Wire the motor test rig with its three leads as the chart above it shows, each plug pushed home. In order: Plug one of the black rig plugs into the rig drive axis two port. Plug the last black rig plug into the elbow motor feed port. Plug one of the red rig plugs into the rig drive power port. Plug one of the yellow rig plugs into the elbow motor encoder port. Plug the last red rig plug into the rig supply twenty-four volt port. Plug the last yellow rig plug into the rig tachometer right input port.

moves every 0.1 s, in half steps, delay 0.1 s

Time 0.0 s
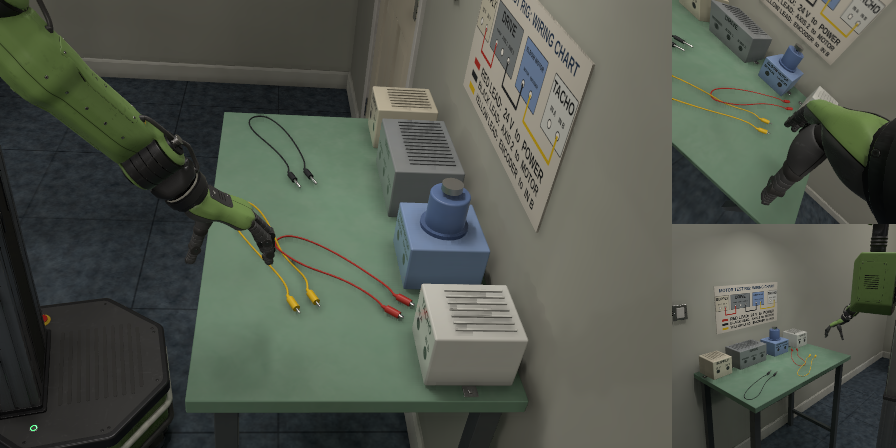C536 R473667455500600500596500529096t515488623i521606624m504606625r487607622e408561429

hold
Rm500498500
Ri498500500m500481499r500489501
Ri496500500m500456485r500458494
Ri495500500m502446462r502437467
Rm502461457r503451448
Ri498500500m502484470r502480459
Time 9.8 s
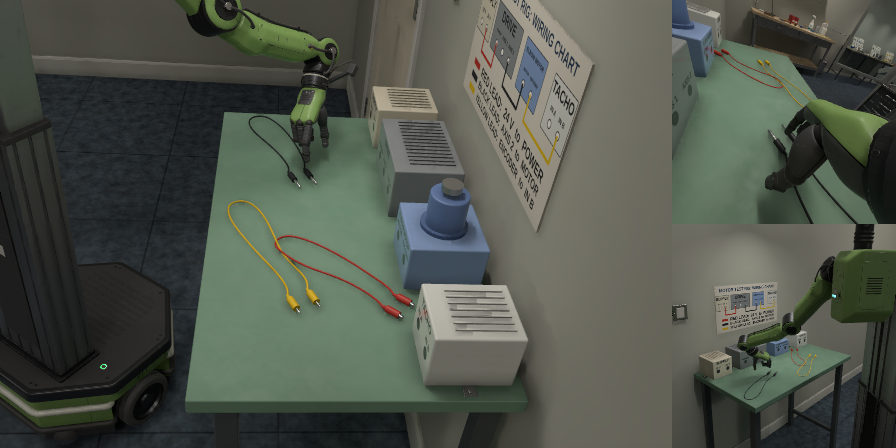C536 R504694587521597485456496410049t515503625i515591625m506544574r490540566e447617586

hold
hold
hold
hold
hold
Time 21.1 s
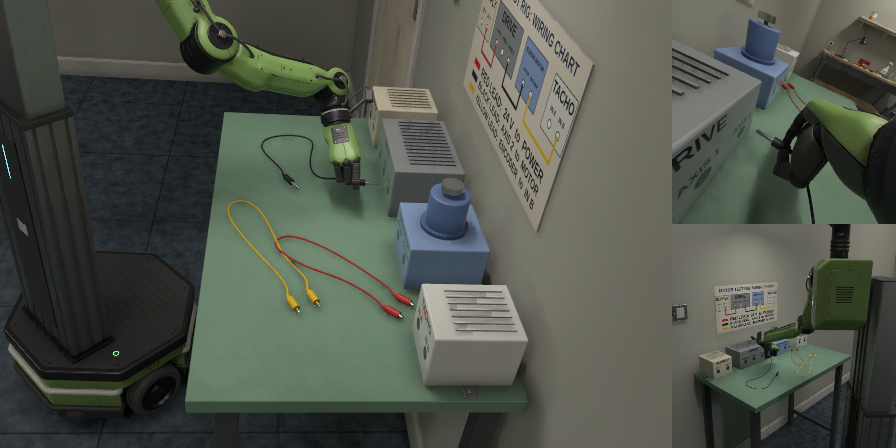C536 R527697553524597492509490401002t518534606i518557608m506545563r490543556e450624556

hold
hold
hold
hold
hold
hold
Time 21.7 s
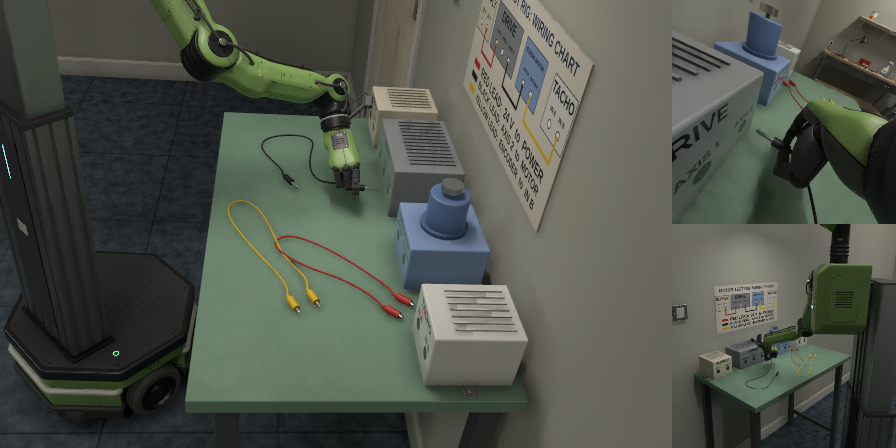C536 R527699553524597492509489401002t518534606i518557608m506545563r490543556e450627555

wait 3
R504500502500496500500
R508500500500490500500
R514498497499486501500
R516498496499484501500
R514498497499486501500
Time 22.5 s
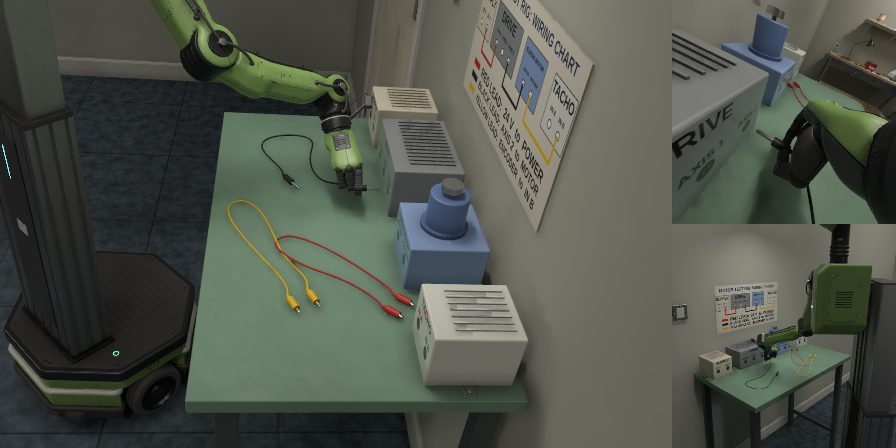C536 R529699553524597493515490402002t518534606i518557608m506545563r490543556e450627555

R511500497499488501500
R510500499
R511500500500498500500
R511500503
R510500502501500499500
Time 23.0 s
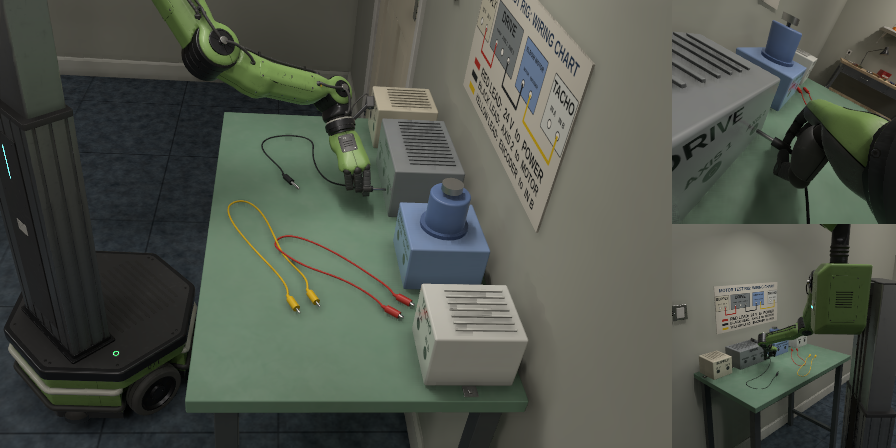C536 R532699552523597495523489403002t518534606i518557608m506545563r490543556e451626554

R507500502
R504500502500500500500
hold
hold
hold
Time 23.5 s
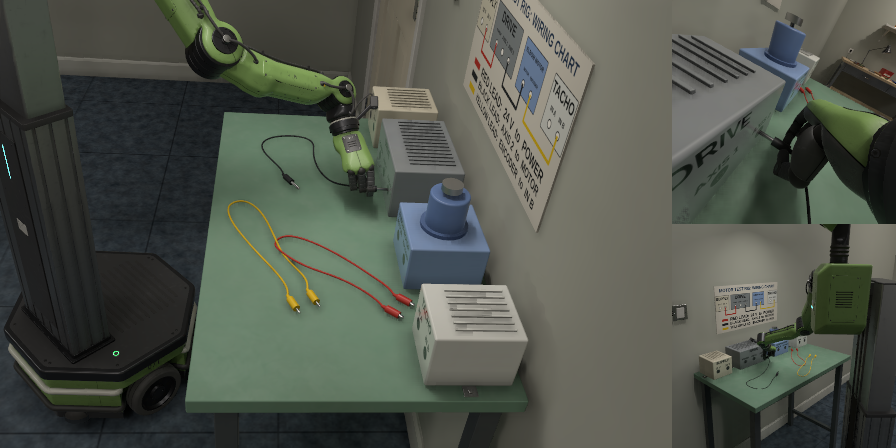C536 R534699553523597496523490403002t518534606i518557608m506545563r490543556e452626556

R506498500500500500500
R514498500
R520500503503500500500
R521502505503500500500
R523500506504500499500t501508496i502490495
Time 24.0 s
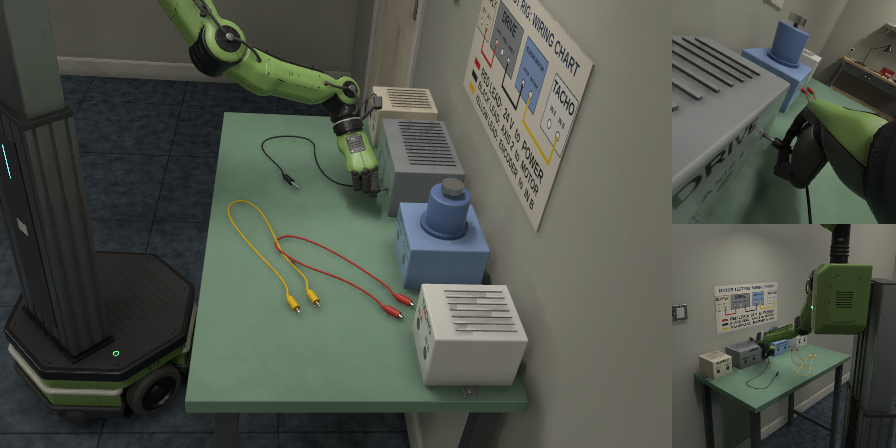C536 R536699553523597497523492403002t518534606i518557608m506545563r490543556e454625558

R518500505503500500500t501510495i502489494
R517498506503500500500t502511494i503487492
R520500506t503513493i503485491
R523500506503498500500t503515492i503484490
R524498508504498499500t504516491i504483489
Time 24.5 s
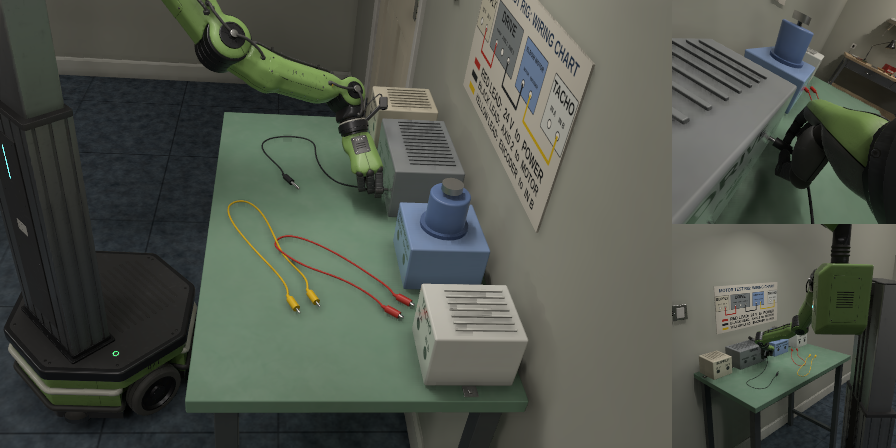C536 R539699553523597499522494403002t516534606i519557608m506545563r490543556e456625561

R524498508
R523496506
R523496506503498500500
R524496508
hold
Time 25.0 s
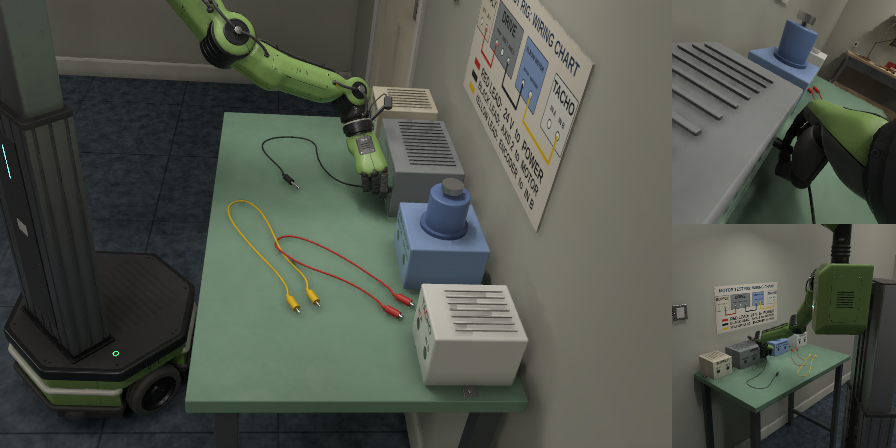C536 R541699553523597500522495403002t516535605i518557607m506545563r490543556e458624564

R523496506
hold
hold
R511496503500498500500t502508496i502491495
R504498502497498500500t501500500i500499500
R503498500t500498500i500501500
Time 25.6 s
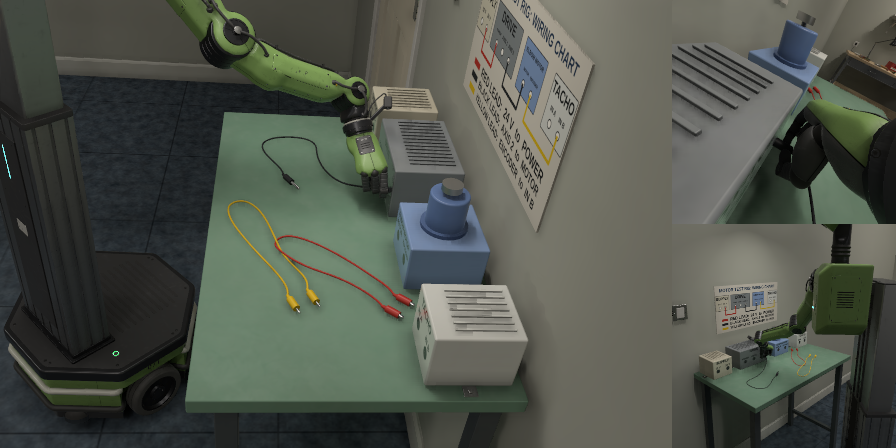C536 R541699553523597500522495403002t516535605i518558608m506545563r490543556e458624564

Rt500497500i500502499
R501494501t500496500i500502499
R496488501497500500500t500492500i499508499m500499503r500499502
R489480500494502500500t501493502i499510500m500499506r500499505
R480474497492504500500t501496500i499507500m500500506r500499505
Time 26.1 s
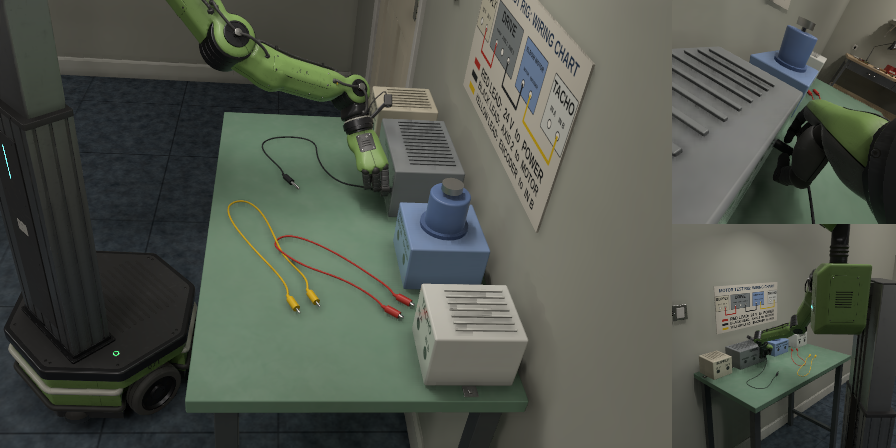C536 R541697554523597498523493403013t516527606i518565607m506545565r490543557e457624562

R468470495489504500500t501499500m500500506r500499505
R456470495487502498500m500499505r500499505
R452474496489500497500i500499500m500499504r500499504
R458480496490500498500r500499503
R468486498
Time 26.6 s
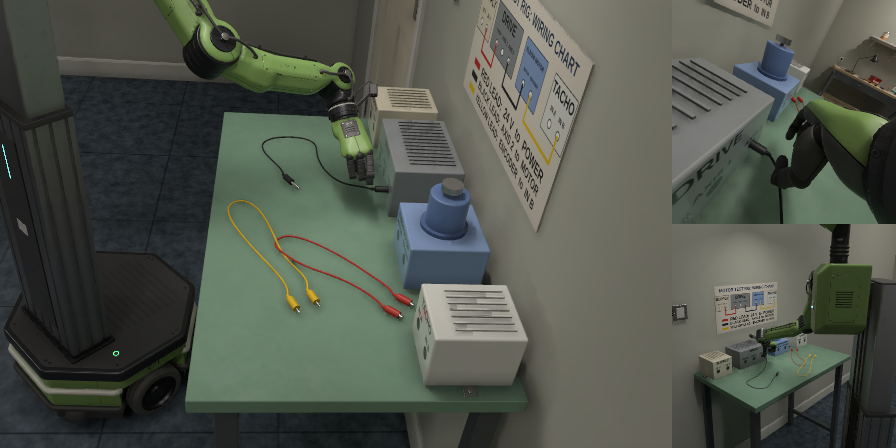C536 R530690552524596488521483404016t517525606i517569607m506544574r490541565e450624550

R479490501496502501500
R487496501
R493498501
R494498500500500500500
R497498500
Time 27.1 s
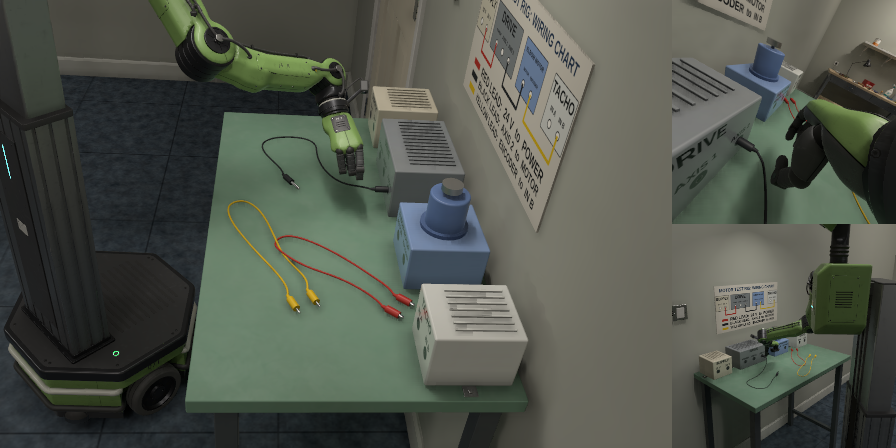C536 R527688552524596486520481404016t517525606i517569607m506544574r490540566e449623548

hold
hold
hold
R487502510503504497500t500496500i500504500
R471504522506510494500
R451508539509516495500
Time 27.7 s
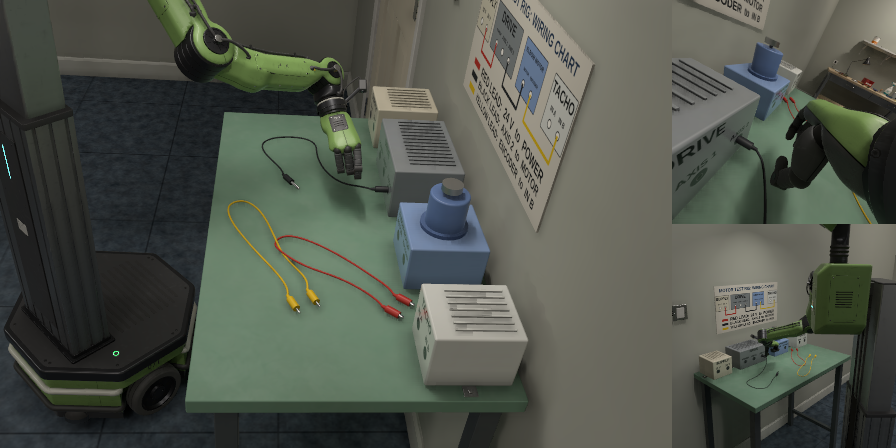C536 R525689553525596487518482403020t517523606i517571607m506544574r490540566e449623548

R437510552513522493500
R421514565516528490500
R411516569519532490500
R405516572520532492500
R407516570520532492500
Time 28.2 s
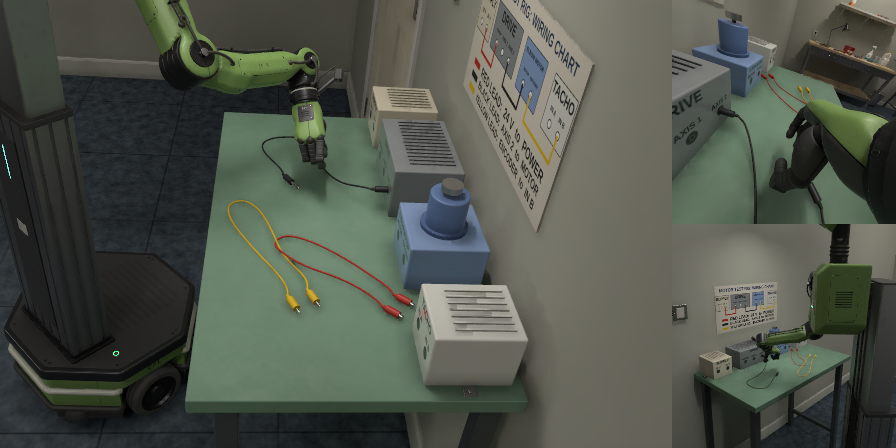C536 R507691568530595493495494400022t517521606i517573607m506544574r490540566e441630550

R417512560519528493500
R434508550514524495500
R453506537510518499500
R467504526506512500500
R480502517503508500500
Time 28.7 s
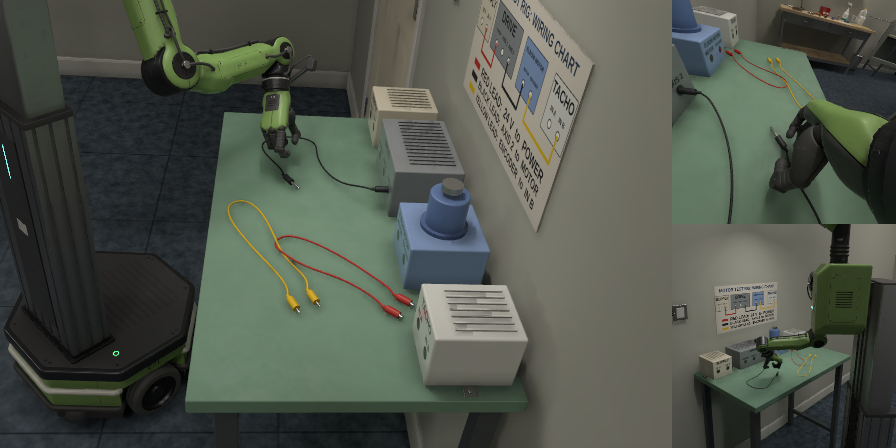C536 R490693581534594498474507404022t517521606i517573607m506544574r490540566e431637555

R487502510
R494500506501502501500
R497500503
hold
hold
hold
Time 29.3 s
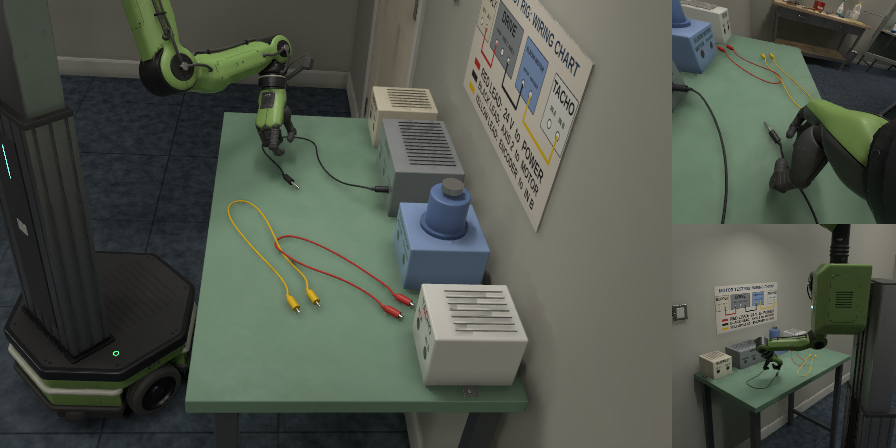C536 R488694583534594498471508405022t517521606i517573607m506544574r490540566e429639556

R500512489497502500500
R505526476494504503500
R506538463493506504500
R509542461491506505500
R506540461493506504500
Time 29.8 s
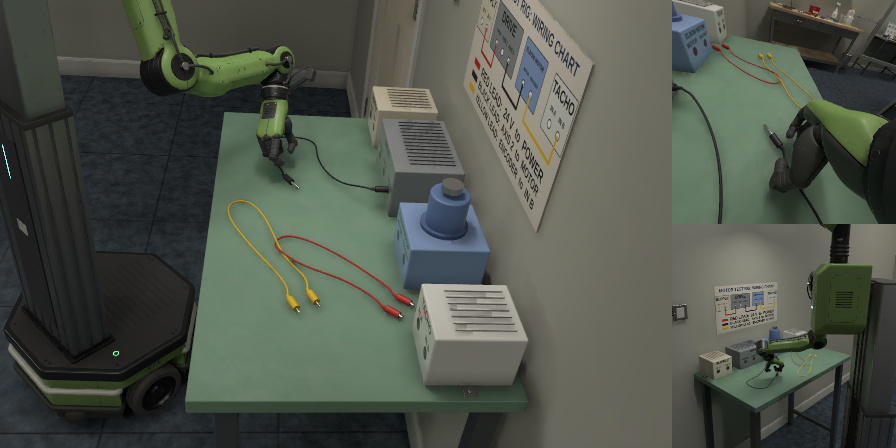C536 R488699578532595493468504405022t517521606i517573607m506544574r490540566e430638556

R505532468494504503500
R505528479497502503500
R503524492
R501518499500500503500
R503514500
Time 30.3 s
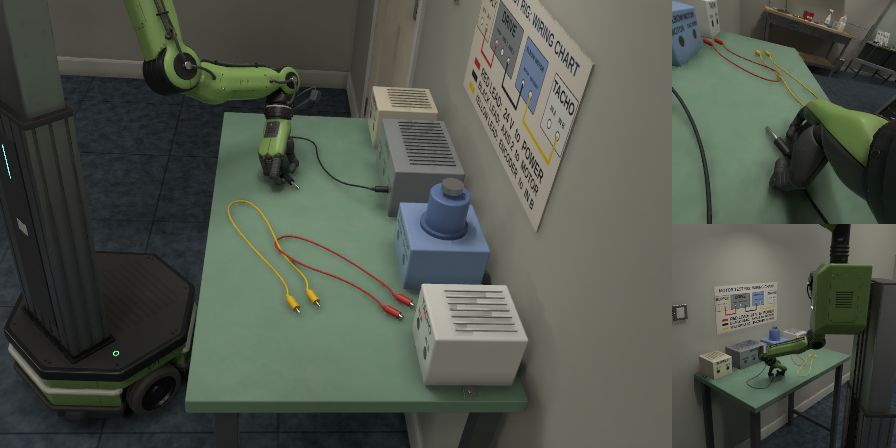C536 R489708572528595490465500406022t517521606i517573607m506544574r490540566e431639558

R503508500501500501500
R500506500
hold
Rt499500501i499500501
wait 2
Rt500504501i500496501
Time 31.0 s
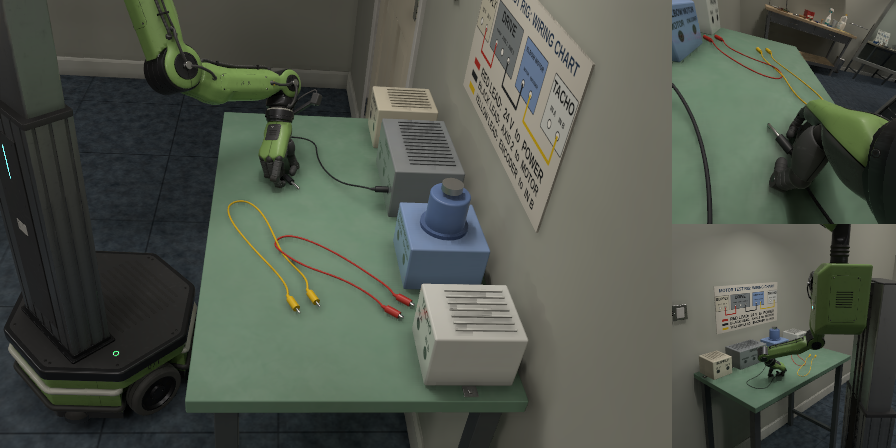C536 R490709572528596490465500406021t517522606i517573607m506544574r490540566e431639559

R500502500
Ri501496501
Rt500503500i501495500
Ri501495500
Rt499503500i500495500
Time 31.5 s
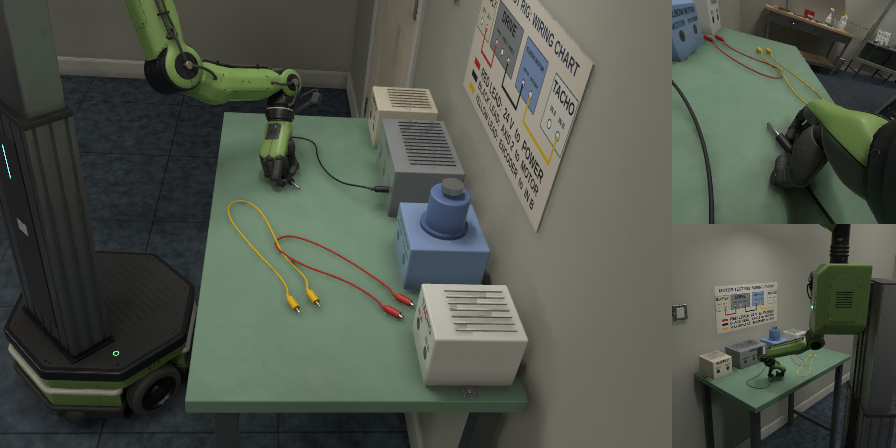C536 R490708572528596490465501406015t518525606i518566608m506544574r490540566e431639559

Rt499503500i500495500
Rt499504500i500495500
Rt500504500i501495500
Rt500504501i501496501
hold
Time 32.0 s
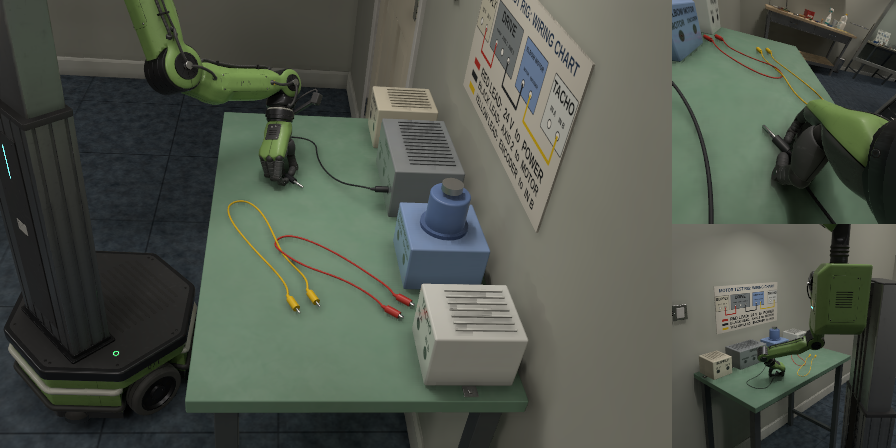C536 R490709572528596490465501406007t518529606i518559608m506544574r490540566e431639559

Rt500501499i500499499
Rt500504498i500496497m500500497r500500497
Rt500506497i501494496
R500502497m500500497r500500497
Rt500506498i501492497m500500497r500500497
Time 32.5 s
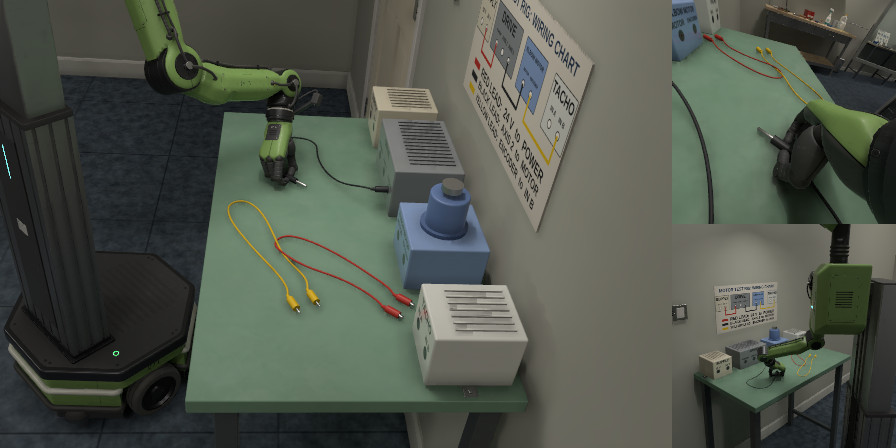C536 R490709572528596490465500406003t518533605i519558607m507544571r490540563e431639559

Rm500500497
Rm500500497r500500497
Rm500500497r500501497
hold
Rt501507497i502490496m500500497r500501498
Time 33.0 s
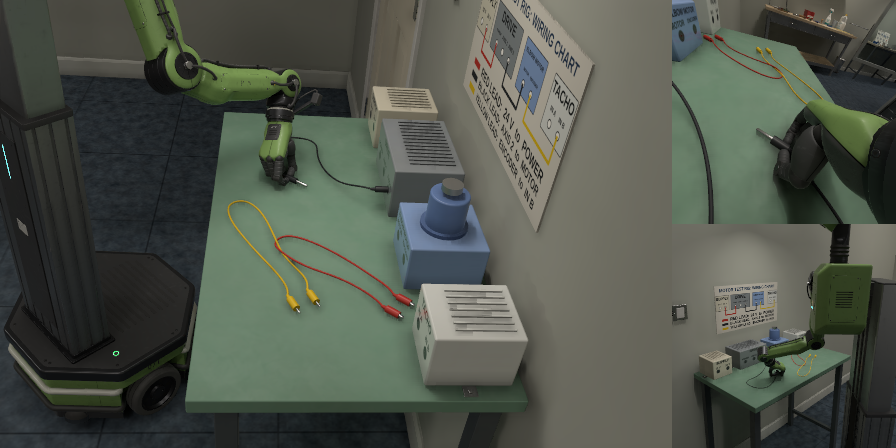C536 R490709572528596490465500406002t518534606i518558607m507544566r490541559e431639559

R500494497500500500500t501512493i503486492m500501498r500501498
R500484497497500500500t502515492i504484490m500501498
R501466499496500498500i503484491r500501499
R503450500494498497500t501509496i502488494m500501498r500501499
R523436500494492497500t501506498i501491496
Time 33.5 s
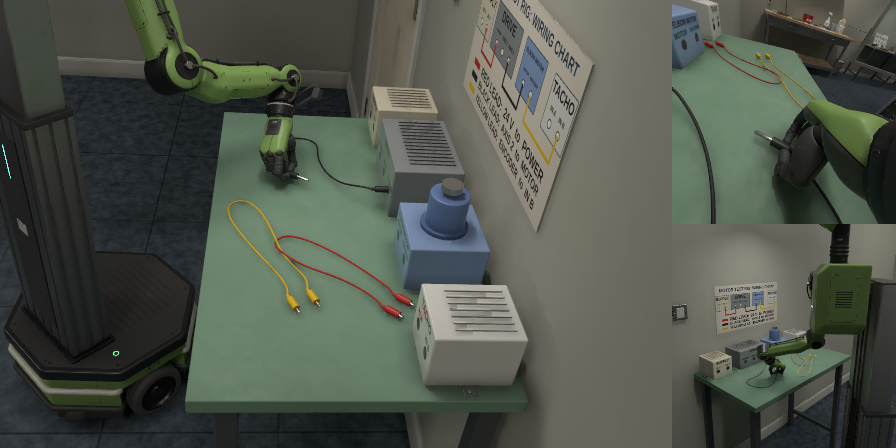C536 R490704572528595488465499406002t517534606i518557608m507545563r490543556e431638558

R548430498494484497500i502491495
R578430497493478498500t502507497
R598430495493474501500t502507496
R606428495491474503500
R605426497491474503500
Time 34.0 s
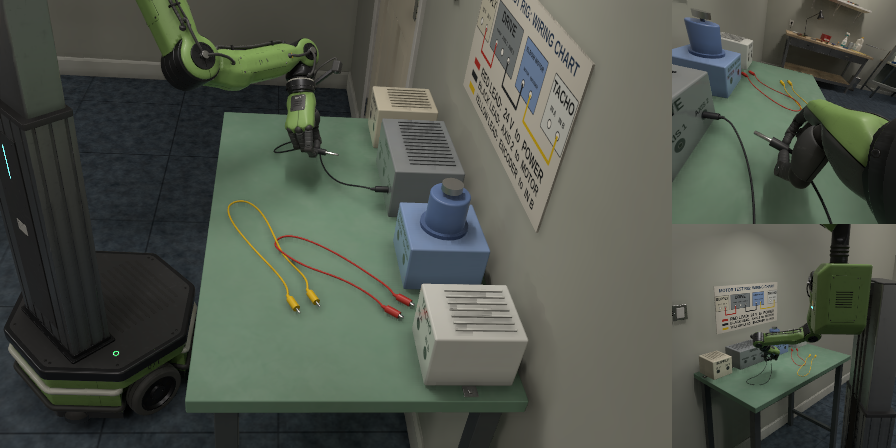C536 R507686571531594488482493402003t517534606i519557608m507546562r490543556e441632554

R600422498491474503500
R599420496493474501500
R598418495493474501500m500500501
R596418496493474501500t501508496i501490494
R595416495493472501500t501507496i501491495
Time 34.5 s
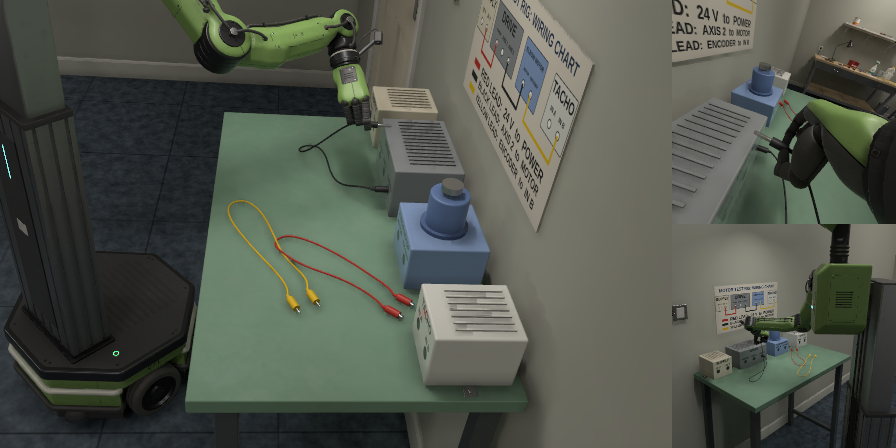C536 R533666569531594489505487401003t517534606i519557608m507546562r490543556e456622556

R592416495494474500500t502509495i502489494
R581422495494476500500t502511495i502488493
R567432494496480498500t502512493i503486491
R548450495499484499500t502514492i503485490
R531466498499490499500t502510495i501489493m500500499
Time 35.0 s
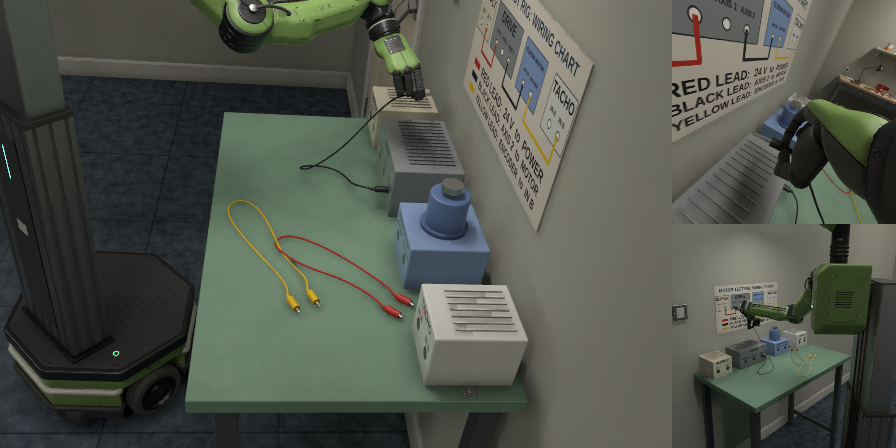C536 R554647568532594492526483405002t517534606i520557608m507546563r490543556e467612559

R516484499499494499500t502507497i501491495
R506494500
hold
Rt502507496
hold
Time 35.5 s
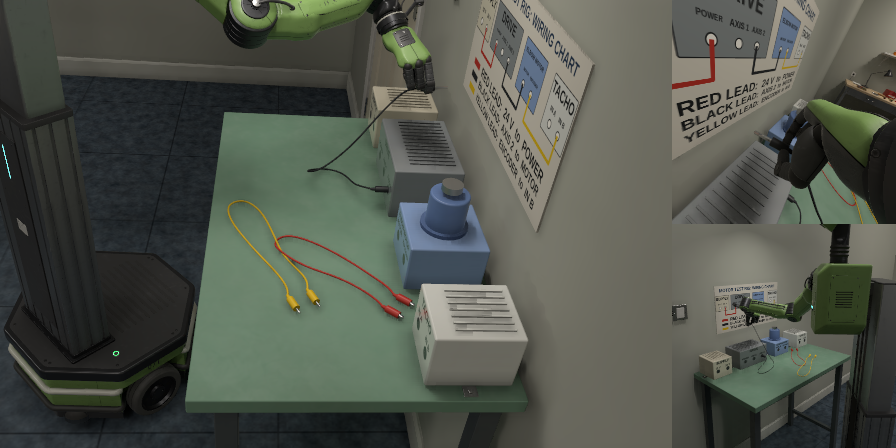C536 R557644568533594493529483406003t517534607i519557608m507546562r490543556e469609559

B499500499
B493500489
B483500472
R497498494 B472501452
R495496489 B465502439
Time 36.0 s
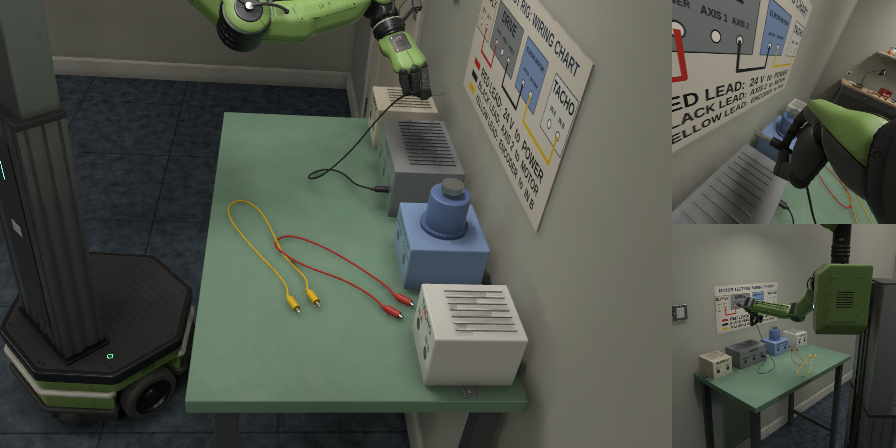C536 R553644557532594491525482405003t518534606i519557608m507546562r490543556e465610554

B463502437
B467502446
B477501461
B489501481
R505502511
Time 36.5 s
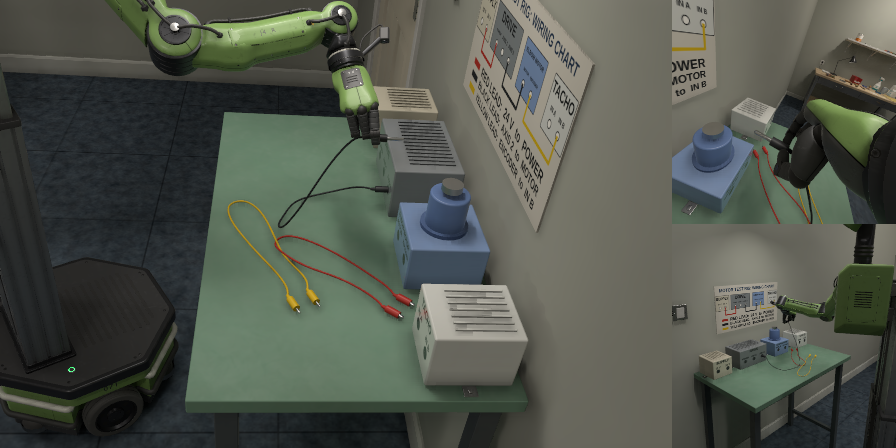C536 R529644510531594486507483402003t518534606i519557608m507546562r490543556e442609524

hold
hold
hold
hold
hold
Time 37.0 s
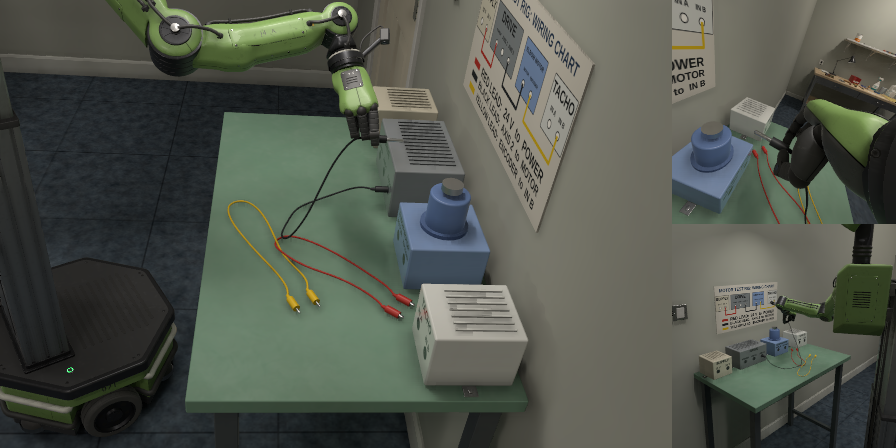C536 R530644511530594486508483402003t518534606i519557608m507546562r490543556e441610523

hold
hold
R500504500
R497514500e500514500
R499526501e500528500
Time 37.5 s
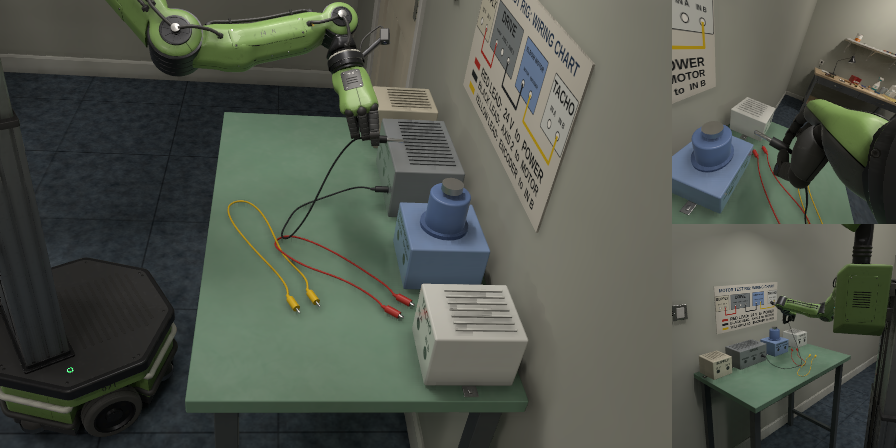C536 R530645511530594486508483402003t518534606i519557608m507546562r490543556e441610523

R501536501e500540500
R503544500e500544500
R500554500e499548501
R499558501e499550501
R499554501e499550501
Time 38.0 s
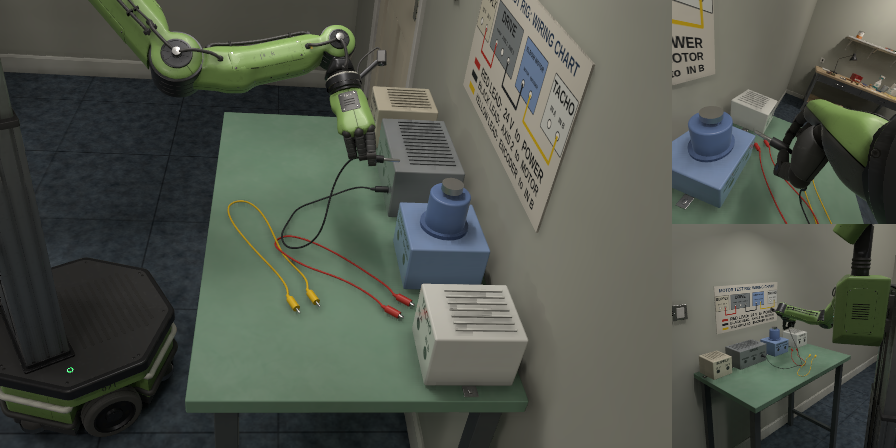C536 R530656511530594486508483402003t518534606i519557608m507546562r490543556e441620523

R501548501e500548500
R501548501e500546500
R500548500e500546500
R500548500e500548500
R500546500e500546500
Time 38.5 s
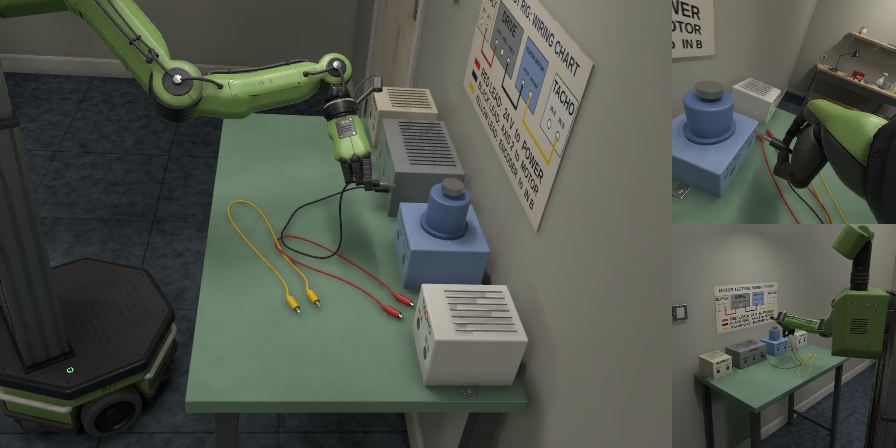C536 R530669511530594486508483402003t518534606i519557608m507546562r490543556e441632523

R501548501e500548500
R501548501e500548500
R501546501e500546500
R499546501e500546500
R499546501e500546500
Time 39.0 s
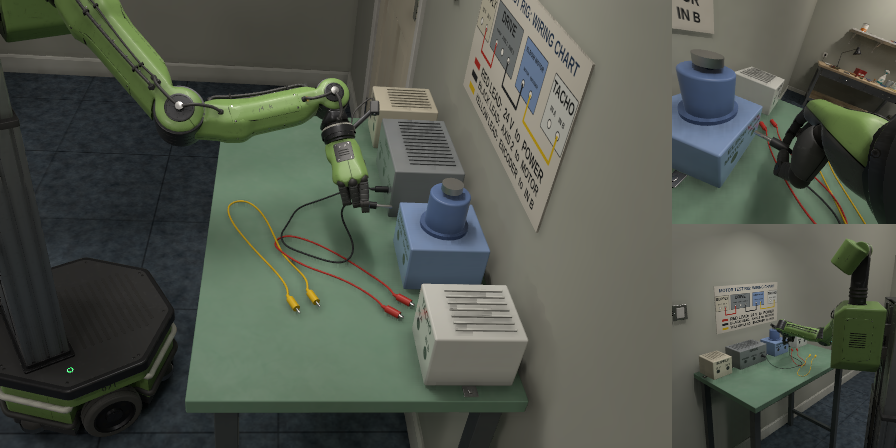C536 R530682511530594486508483402003t518534606i519557608m507546562r490543556e441645523

R500550500e500548500
R501548501e500548500
R501548501e500548500
R501544501e500546500
R500538500e501544499
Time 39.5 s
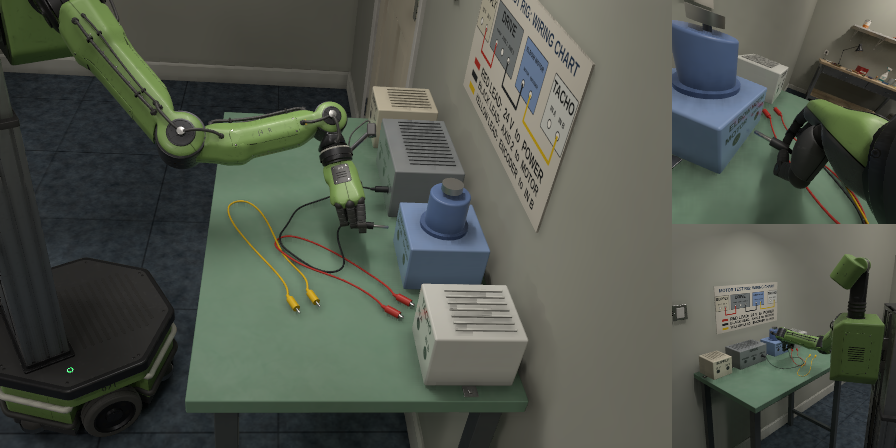C536 R530694512530594486508483402003t518534606i519557608m507546562r490543556e441657523

R500526500e501534499
R500516500e500520500
hold
hold
hold
hold
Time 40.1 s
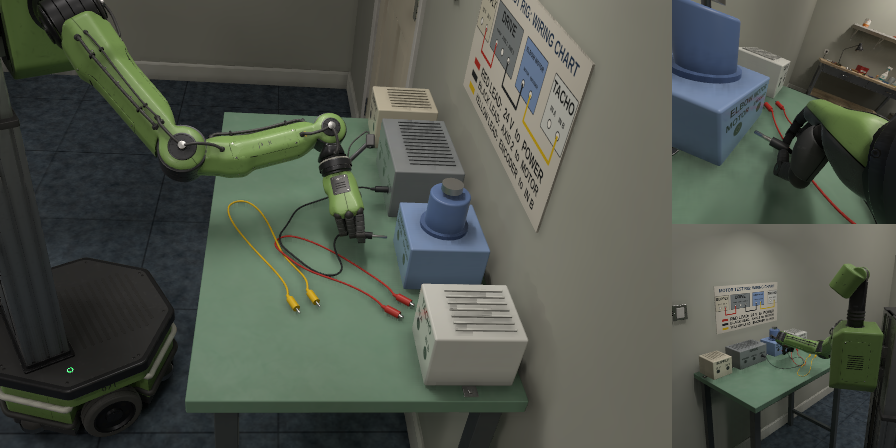C536 R530699511530594486508483402003t518534606i519557608m507546562r490543556e441665523

hold
hold
R499500501
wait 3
R506500500499496501500
R511498500500492503500
R516498502498488504500
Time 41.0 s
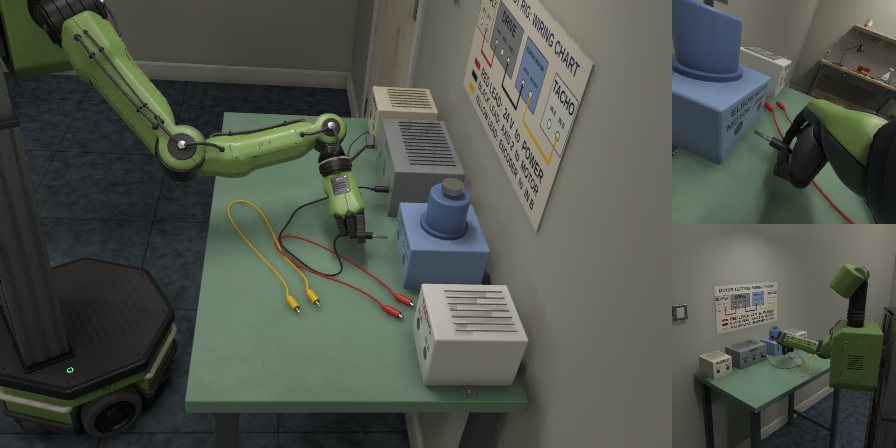C536 R530699511530594486510482402003t518534606i519557608m507546562r490543556e441665523

R515498505497486503500
R514498503499486501500
R513498502499490501500
R511498500500494500500
R511500503503498500500
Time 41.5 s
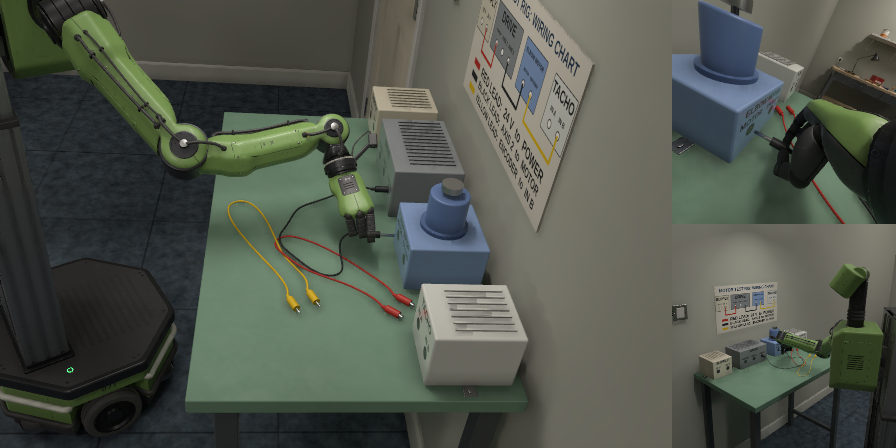C536 R534699512529595488520482404003t518534606i519557608m507546562r490543556e442664523

R511500503
R510500502503500500500
R507500502503500500500
R506500500
hold
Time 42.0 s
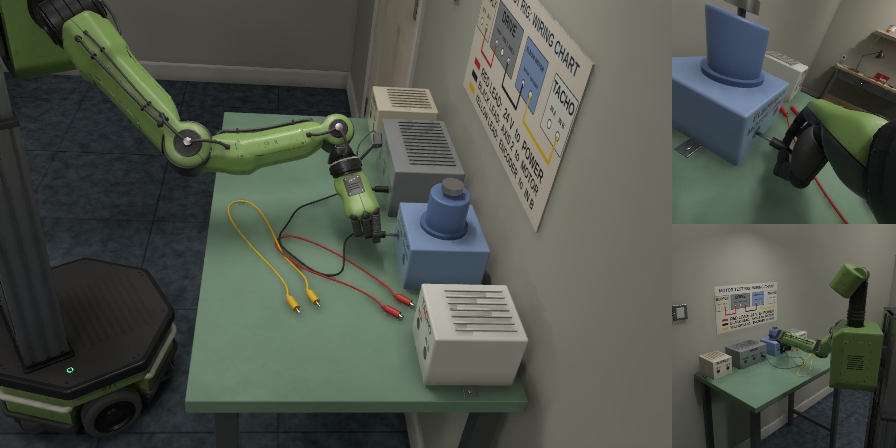C536 R536699512529595490520484403003t518534606i519557608m507546562r490543556e444663525

R500500500
hold
hold
R507500502503500500500
R513500502506500500500
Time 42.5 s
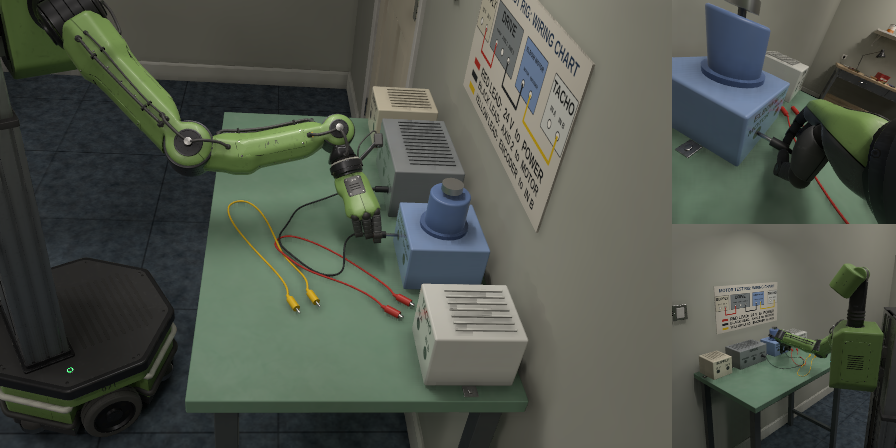C536 R537699512529595491520484403003t518534606i519557608m507546562r490543556e444663526

R520500503507500502500
R523500503508500500500
R521500505507500499500t503508496m500500501
R515500505506500500500t502510495i502489493
R515500505506498500500t503511494i503487492
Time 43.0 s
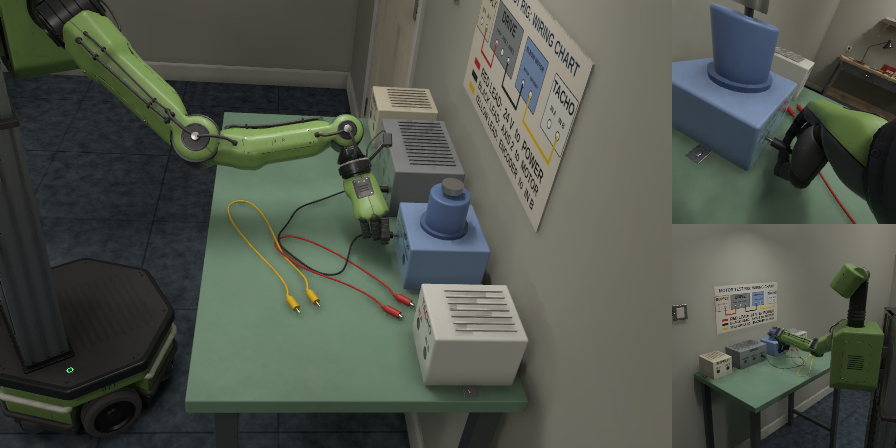C536 R541699513528596496520490402002t517534606i518557608m507546562r490543556e448662530

R518502505t503513493i503486491
R518502505504498499500t504515492i504484490
R515502505506500500500t503516492i504483489
R515500505
R515500505504498502500
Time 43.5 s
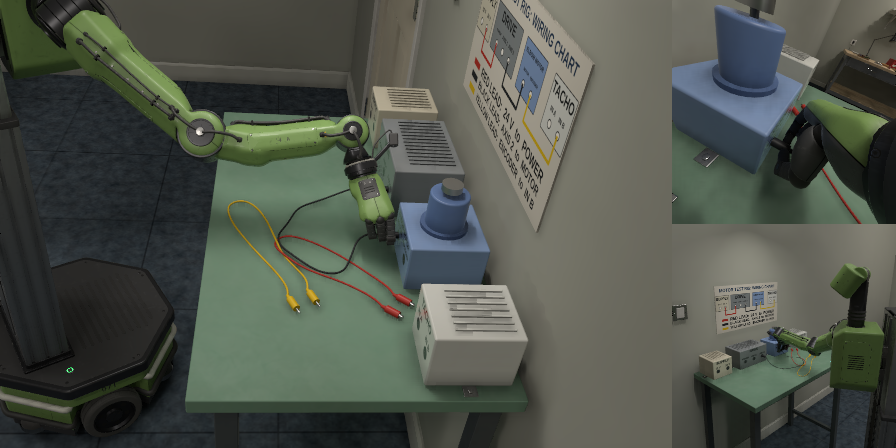C536 R543699513528596500519495402002t517534606i518557608m507546563r490543556e450660532

R518498505506498500500
R521498505t503516491
R520498506
R515500505501498499500
hold
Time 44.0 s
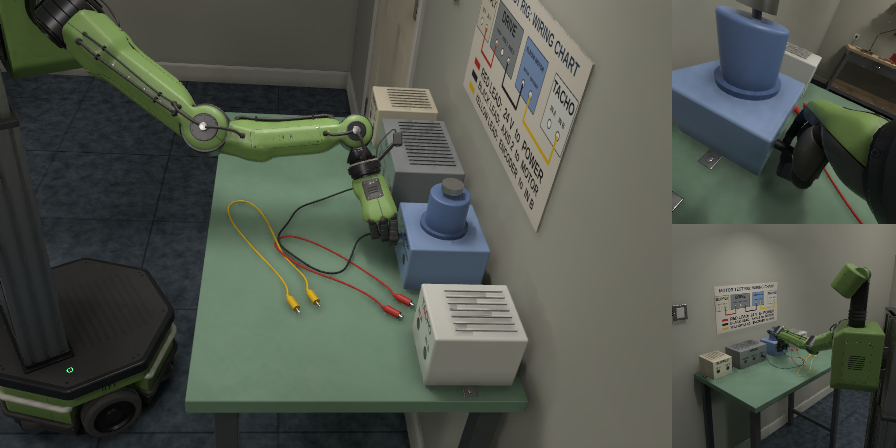C536 R545699513527596503519498402002t514535605i518557608m507546563r490543556e452658535

hold
R508500503497496500500t503508496i502490495
R501500501494496500500t500500501i500499500
Rt500498500i500501500
R501502501t500496501i500502499
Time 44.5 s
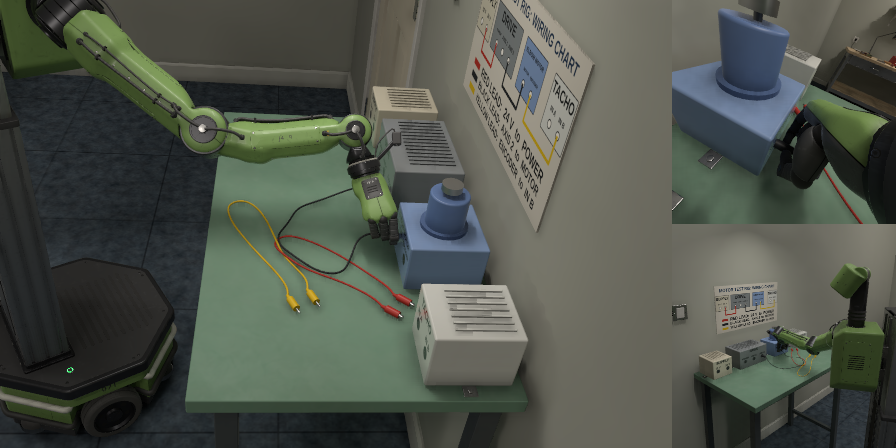C536 R545698514528596501520495402003t514534606i518559609m507546563r490543556e452659534

R497494500499500501500t500496501i500502499
R489484497496502501500t500493500i499508499m500499503r500499502
R476470495493506504500t502494501i499511499m500499506r500498506
R465464495491508505500t502496500i499507499m500500506r500497507
R453464495489508508500t502498500i500502500m500500506r500498506
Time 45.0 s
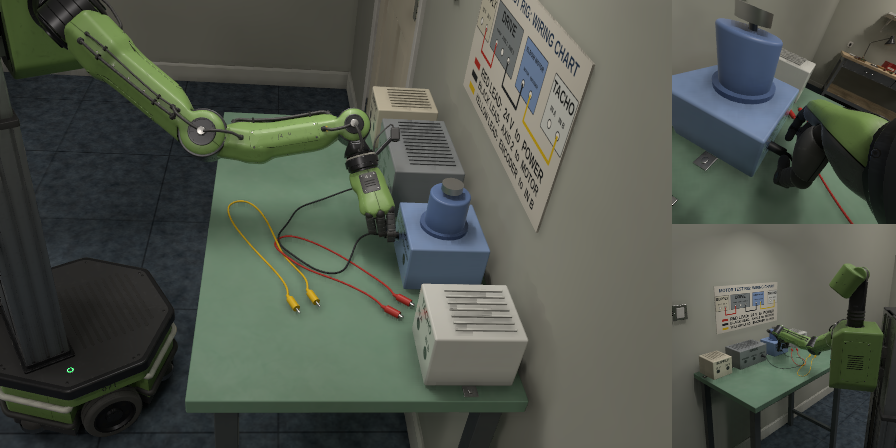C536 R542695513526596497518492402016t515526607i517569608m507544567r490541560e451659532

R451470495489508508500m500499505r500500504
R456480498490508507500m500499504r500500503
R467486501493506504500t501500500
R479492501496504504500
R489494500497502503500
